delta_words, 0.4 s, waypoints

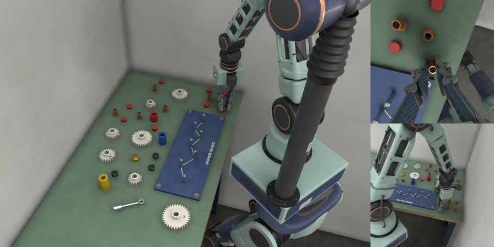R 165 953 1078, 0 100 0, 97 0 24, 14. Camera 992, 1 70 71, 100 -2 0

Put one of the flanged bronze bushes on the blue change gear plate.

R left 25 up 57 near 18 ccw 6 close 14
